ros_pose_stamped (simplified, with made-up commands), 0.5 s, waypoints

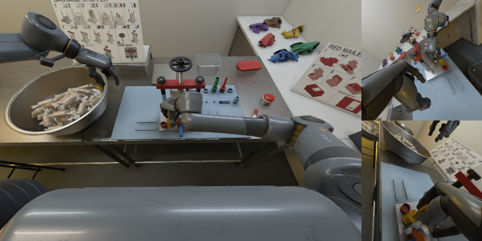R 469 55 124, 3 4 -100, 70 71 5, 5, tips 17 35 123, 24 55 124, 6 58 124, -14 43 56. L 547 297 274, 0 0 -100, -20 98 0, 25, tips 17 -18 124, 26 -75 125, 6 -44 75, -13 -40 66. Base. Head 0 58. Camera 119 0 654, 52 0 -85, -1 -100 0
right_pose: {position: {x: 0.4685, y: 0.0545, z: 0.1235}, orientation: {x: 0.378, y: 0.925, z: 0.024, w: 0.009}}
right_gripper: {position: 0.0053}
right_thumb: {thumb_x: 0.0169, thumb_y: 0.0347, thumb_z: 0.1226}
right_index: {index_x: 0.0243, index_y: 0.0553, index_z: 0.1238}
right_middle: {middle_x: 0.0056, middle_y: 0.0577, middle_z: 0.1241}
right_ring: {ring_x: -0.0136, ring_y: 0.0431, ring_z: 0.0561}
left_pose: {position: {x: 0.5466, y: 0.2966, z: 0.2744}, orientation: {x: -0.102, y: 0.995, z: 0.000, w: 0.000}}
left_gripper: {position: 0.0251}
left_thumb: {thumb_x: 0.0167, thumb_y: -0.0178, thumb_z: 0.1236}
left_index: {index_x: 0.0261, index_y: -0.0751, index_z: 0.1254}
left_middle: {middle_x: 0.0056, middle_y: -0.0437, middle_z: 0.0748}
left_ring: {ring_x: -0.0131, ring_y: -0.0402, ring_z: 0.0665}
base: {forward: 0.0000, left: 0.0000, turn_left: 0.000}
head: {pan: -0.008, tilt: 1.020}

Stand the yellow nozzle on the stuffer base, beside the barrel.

right_pose: {position: {x: 0.4691, y: 0.0546, z: 0.1124}, orientation: {x: 0.378, y: 0.925, z: 0.025, w: 0.009}}
right_gripper: {position: 0.0000}
right_thumb: {thumb_x: 0.0169, thumb_y: 0.0357, thumb_z: 0.1226}
right_index: {index_x: 0.0243, index_y: 0.0543, index_z: 0.1238}
right_middle: {middle_x: 0.0056, middle_y: 0.0567, middle_z: 0.1241}
right_ring: {ring_x: -0.0135, ring_y: 0.0431, ring_z: 0.0560}
left_pose: {position: {x: 0.5464, y: 0.2963, z: 0.2746}, orientation: {x: -0.102, y: 0.995, z: 0.000, w: 0.001}}
left_gripper: {position: 0.0250}
left_thumb: {thumb_x: 0.0167, thumb_y: -0.0179, thumb_z: 0.1236}
left_index: {index_x: 0.0256, index_y: -0.0752, index_z: 0.1253}
left_middle: {middle_x: 0.0056, middle_y: -0.0442, middle_z: 0.0747}
left_ring: {ring_x: -0.0133, ring_y: -0.0405, ring_z: 0.0668}
